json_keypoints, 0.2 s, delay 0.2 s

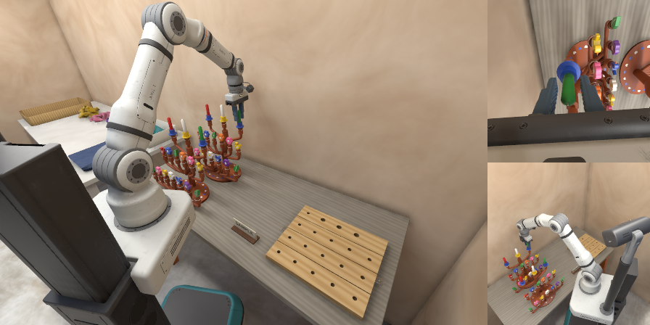R 624 -185 301, 1 -1 -100, -89 46 -1, 31. Base. Camera -350 -426 667, 82 20 -53, 19 -98 -8
{"arm": {"points": [622.8, -183.6, 420.6, 646.4, -196.4, 300.9, 601.0, -172.9, 300.3]}, "base": [0.0, 0.0, 0.000]}

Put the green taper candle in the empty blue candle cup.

{"arm": {"points": [622.3, -184.7, 462.6, 645.7, -197.2, 342.8, 600.4, -173.7, 342.4]}}
